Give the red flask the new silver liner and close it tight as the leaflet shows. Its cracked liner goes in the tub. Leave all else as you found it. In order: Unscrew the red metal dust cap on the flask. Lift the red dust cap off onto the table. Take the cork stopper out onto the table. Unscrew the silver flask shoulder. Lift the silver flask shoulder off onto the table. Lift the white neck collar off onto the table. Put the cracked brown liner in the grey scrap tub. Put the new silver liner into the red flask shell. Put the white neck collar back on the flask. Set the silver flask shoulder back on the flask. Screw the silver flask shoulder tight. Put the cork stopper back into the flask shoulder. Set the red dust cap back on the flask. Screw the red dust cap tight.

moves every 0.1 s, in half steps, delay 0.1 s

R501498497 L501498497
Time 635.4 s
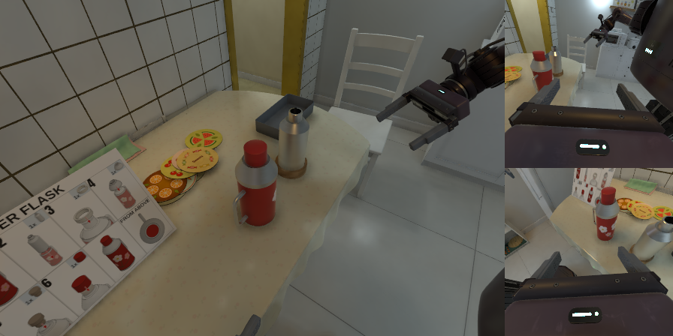C544 R576591369420556479477505597110e669563318 L509584264553517583585496447110e513564137

R501496497 L501496497
R502486499e500488500 L502486499e500488500
R502474499e500472500 L502474499e500474500
R501462497e500462500 L501462497e500462500
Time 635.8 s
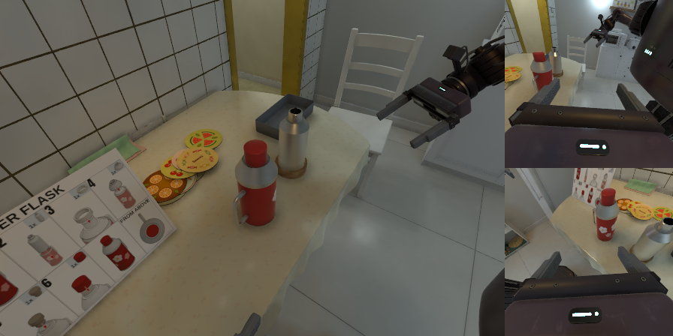C544 R576589369420556479477505597110e669562319 L509582264553517583585495447110e513563137

R503452497e500460500 L501454497e502456499
R503448497e500458500 L503450497e502456499
R501452497e500456500 L503452497e502456499
R501454497e500454500 L501454497e500454500
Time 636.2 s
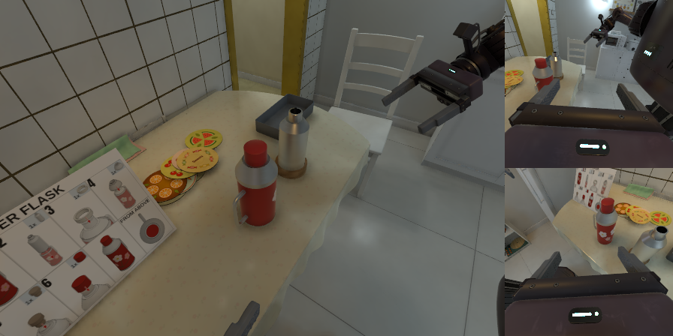C544 R576579369420556479477505597110e669554319 L509572264553517583585496447110e513554137

R502456499e500456500 L501456497e500454500
R502458499e500458500 L501458497e500458500
R501458497e500460500 L502458499e500460500
R501458497e500460500 L502458499e500460500
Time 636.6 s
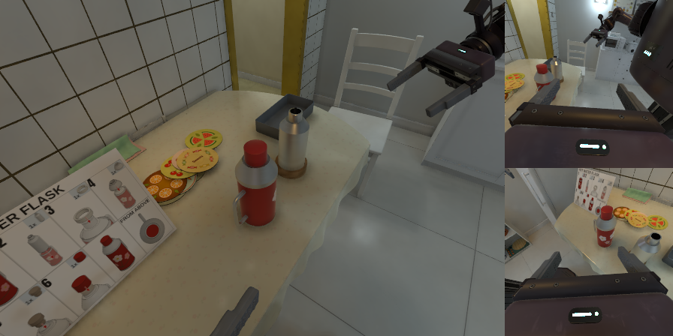C544 R576569369420556479477505597110e669544319 L509562264553517583585495447110e513545136

R501458497e500460500 L501460497e500460500
R501460497e500460500 L501462497e500460500
R501460497e499460498 L503460497e500460500
R504458499e500458500 L503456497e500458500
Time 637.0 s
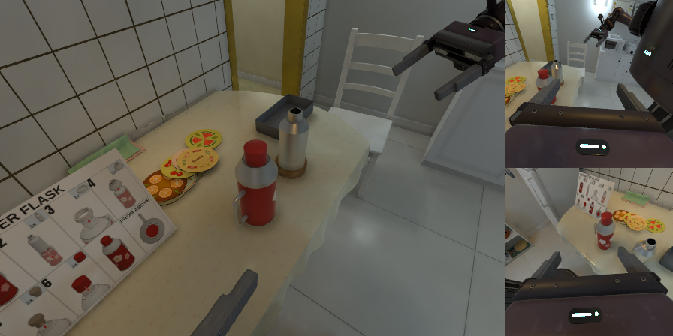C544 R575560369420556479477505597110e669535319 L509553264553517583585495447110e513536137

R504456499e500456500 L501456497e500458500
R501462497e499458498 L501462497e500460500
R501474497e499466498 L502474499e498468501
R501488497e499484498 L502488499
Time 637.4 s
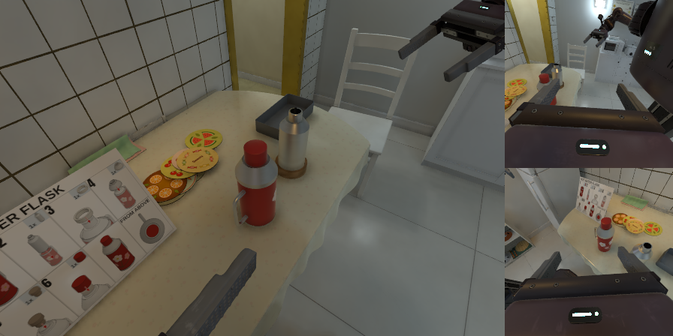C544 R576552369420556479477505597110e669526319 L509545264553517583585495447110e513527137

Re500496500
hold
hold
hold
R483502505482508489472e496476528 L488518502499498503460
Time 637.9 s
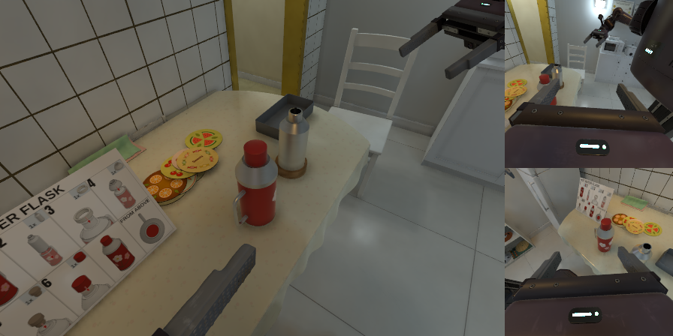C544 R576551369420556479477505597110e669523319 L509544264553517583585495447110e513524137

R460508513460516479500e487466567 L473542506497496503460
R436516516446524467500 L457564516495494504460
R419520517439532458500e455470610 L448580520493494504500
R412522513439538452500e441466613 L444586522491494505500
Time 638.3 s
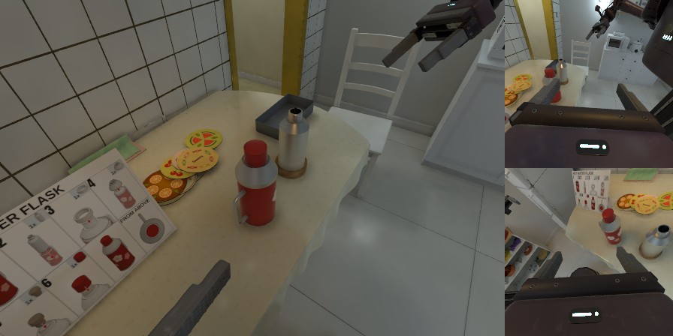C544 R565554372428563470495538592098e666518332 L502555266550520584587496450103e510532140

R411522503442540449500e426478611 L443588520491492505460
R412522492447544445500e411490605 L445586517491492505460
R414524485453546443500 L446586515492492507500
R412524479459548444500 L446586515492492507500
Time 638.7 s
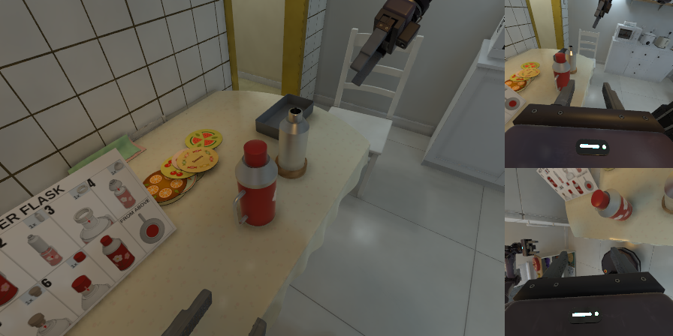C544 R545560372445574461542565563082e650513356 L489574271545527585589496455046e505543149

R412528473466550444500 L444586515492492507500
R412528467474552443500 L445586517492492507500
R415528462479554446500 L445586517491492505500
R419528454486556448500 L445586517491492505500
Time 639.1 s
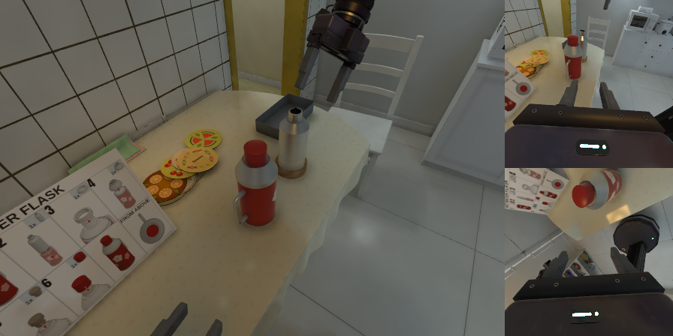C544 R525566367464584459585548524082e625510372 L477594276538534586592497460042e500550159

R421528449491556450500 L445584517492492507500
R426528444496556453500e371482511 L445584517492492507500
R428528439499556456500e374466499 L445586517491492505500
R432526435505558461500e377460488 L447584517491492505500e468500571
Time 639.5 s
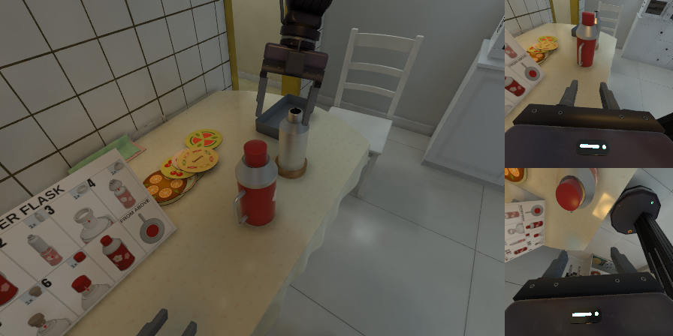C544 R508573355481592465597513482082e599507378 L464614280533541585594498465042e495554171

R437528434510558463500e377460475 L448578516492492507500e465486570
R442528428513560467500e380462464 L457560511494494506500e473488561
R445526425514560472500e383474453 L473542506495496504500e483494547
R450526421516558478500e388480445 L488520502e492496528
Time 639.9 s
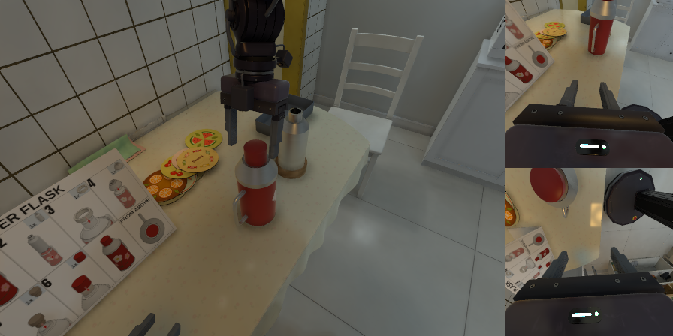C544 R493580341494597478580491441082e572499373 L453629283528546584595500469042e489554185

R455526418517558482500e394488437 Le498498513
R459524416519558488500e403488430
R464522419520554492500e412496427 L504496499
R474516437516542497500e434496437
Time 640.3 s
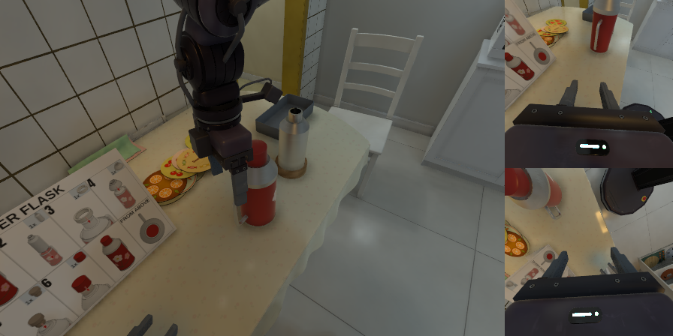C544 R483586323500600493547494412082e550495360 L452631283527547584595500470042e488553188

R484512457510528499500e458492452
R494504481504514501500e477494472
hold
R505498503
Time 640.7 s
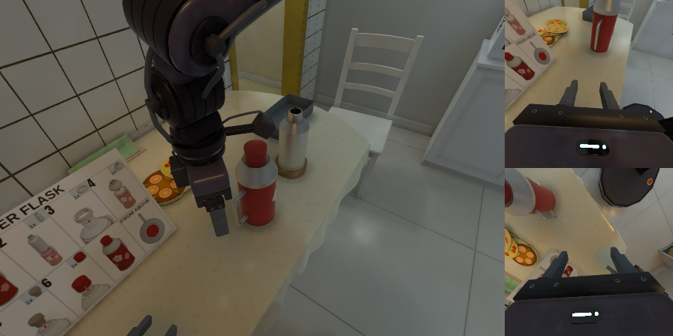C544 R479588314501600500530500405082e540493349 L452631283527547584595500470042e488553188

hold
hold
hold
R504498499 L504498499
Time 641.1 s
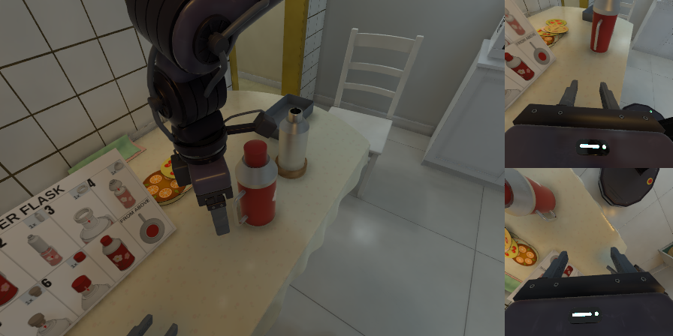C544 R480588315500600500530500405082e541493350 L452631283527547584595500470042e488553188

L506496500
L506496500
hold
R504498501
hold
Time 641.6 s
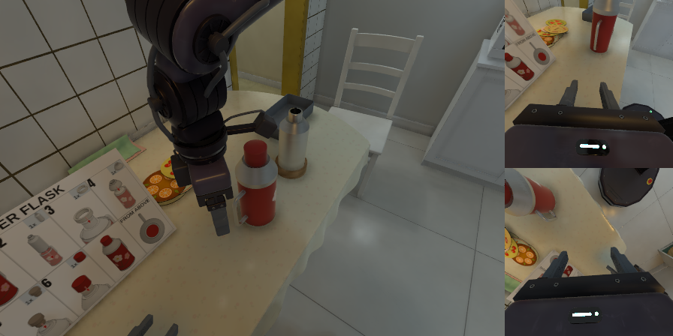C544 R480588315500600500531499405082e541493350 L452631283527547584595500470042e488553188

B500498501
B500491503
L504498501 B499482507
B499472511
B499463514
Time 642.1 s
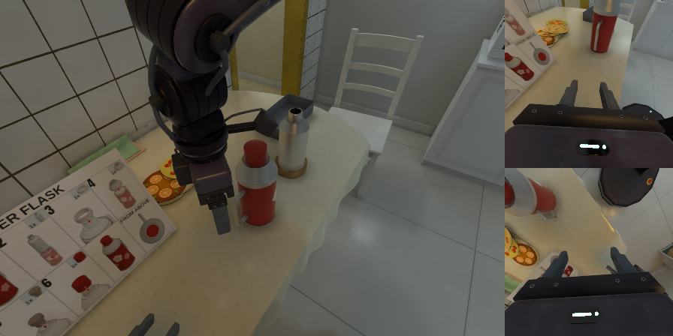C544 R480588316501600500532500405082e541493353 L453631284526547585596500471042e490553190

B499455517
B498449519
B498443521
B499440523
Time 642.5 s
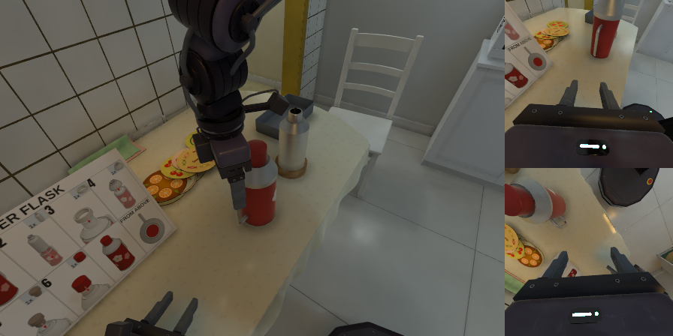C544 R486588329500600500536499407082e545493368 L461631295522547586597500476042e502553202

B499437524
B499437524
B499437524
B498439523
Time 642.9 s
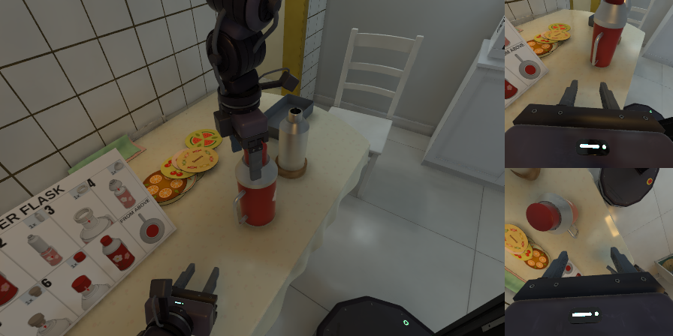C544 R492588345500600500543499410082e548493388 L469631310515547587598500483042e517553220

B498442522
B499448520
B499454518
B499462515
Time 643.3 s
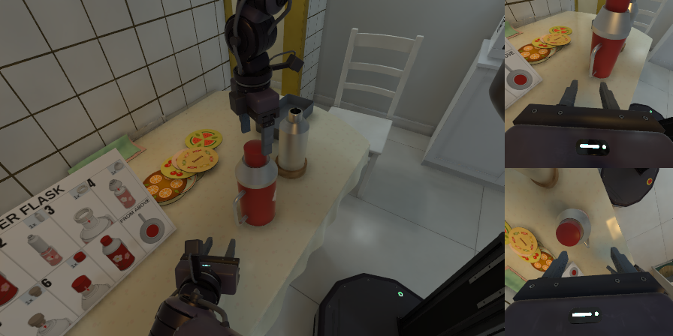C544 R497588362500600499549499413082e549493408 L477631326509547588599500489042e530553239

B499470512
B499479508
B499488504
hold
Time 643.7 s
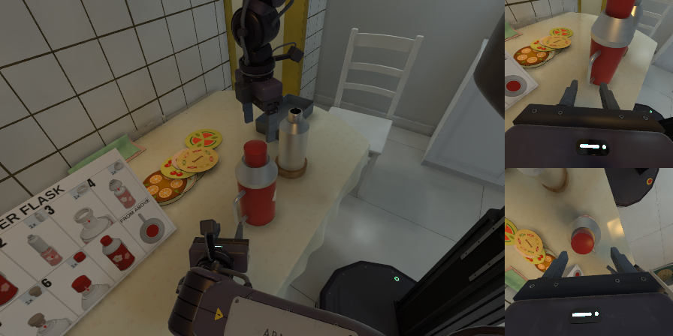C544 R499588371500600499552499415082e550493419 L480631334506547588600500493042e537553249

hold
hold
hold
hold
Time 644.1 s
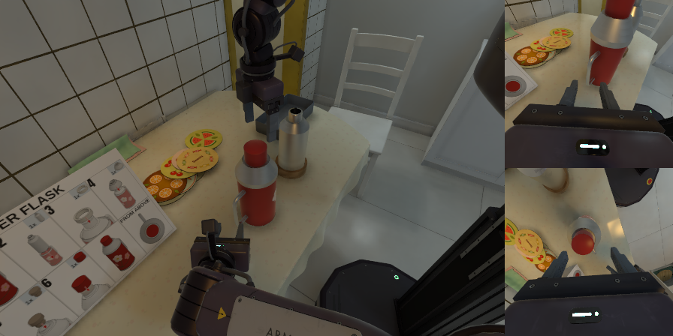C544 R499588371500600500552500415082e550493420 L480631334506547588600500493042e537553249

hold
R499518509 L505508524
R491540511 L505520542e488506542
R489562512501502502500 L507530563e483506553
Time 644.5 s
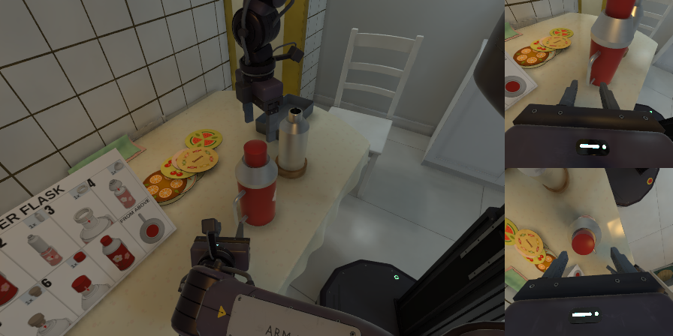C544 R499589371500600500552500415082e550494419 L480632335506547588600500493042e537553251

R489572512 L506532572e486512569
R496568508 L507532569e492514576
R501554504 L507526556498498501500e497514570
R504538501 L506516540e499510557
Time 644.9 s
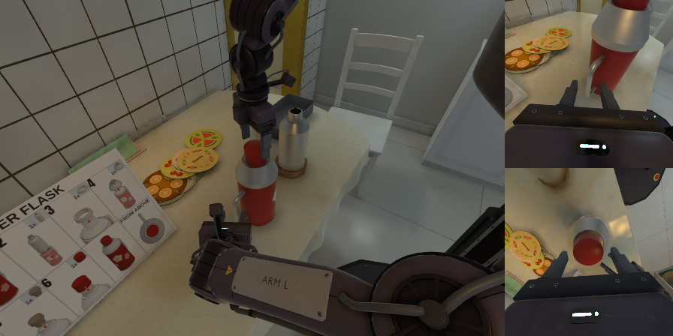C544 R496604373500600500551500414082e547502418 L481639350506547588600500493042e534556263

R504526499 L508512527e499506544
R504514499 L506506513
hold
hold
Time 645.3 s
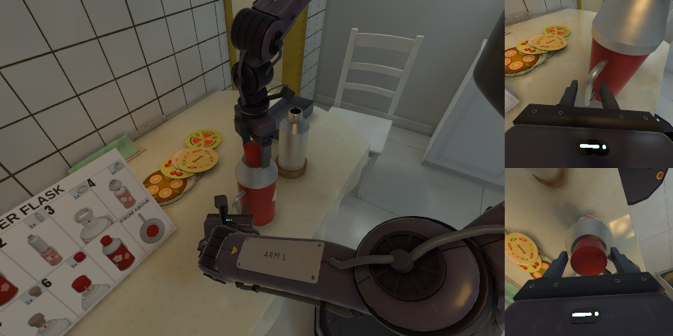C544 R496611374500600500551500414082e546506417 L481642357506547588600500494042e534558271

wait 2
R503498501500500500460 L504496499500500500460
R503498501500500500460 L504496499500500500460
R502498499500500500460 L504498501500500500460
L504498501500500500460
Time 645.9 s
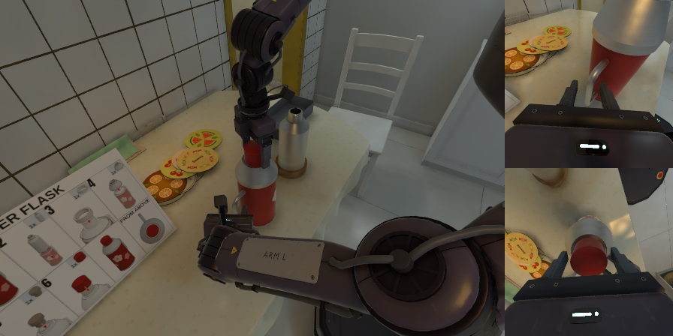C544 R496611374500600500551500414082e546506417 L481642356505547588600500494040e534557271

hold
R504498501500500500460
R504498501500500500460 L504496499
R504498501500500500490
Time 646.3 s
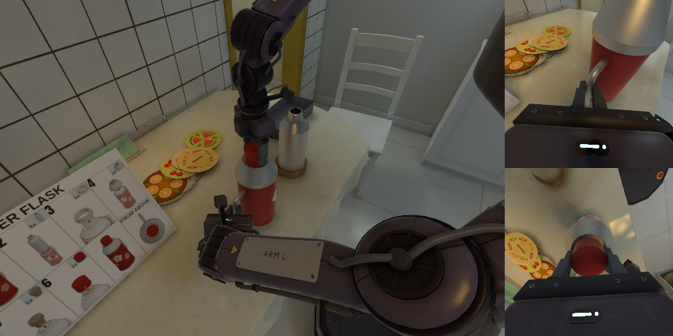C544 R496611374500600500551500414059e546506416 L481643357506547588600500494011e534557271

R504498501500476500490
R504498501500430500490
R504498501500398500500e492476475
R504498501500388500500e493480479
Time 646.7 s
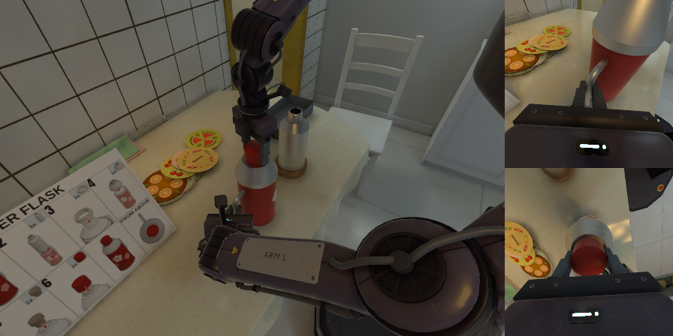C544 R496611374500600500570500429059e546504416 L481642356505547588600500494011e534558271

R504498501500388500500e496492487
R504498501500388500500e497500490
R504498501500388500500e499502496
R504498501500388500500e499502496
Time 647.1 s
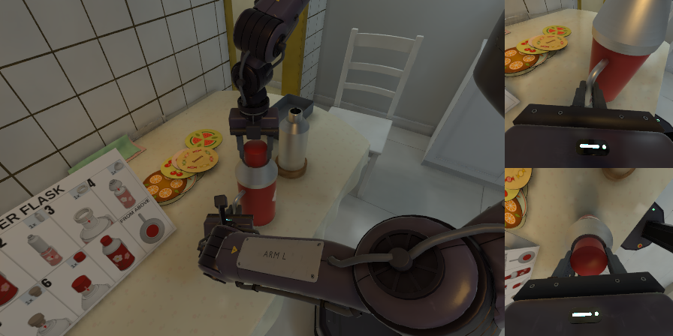C544 R496611374500600500600500506059e546501414 L481643357506547588600500494011e534558271

R505498503500390500500e498498494
R505498503500390500500e496506493
R505498503500388500500e497510497
R505498503500388500500e496508493
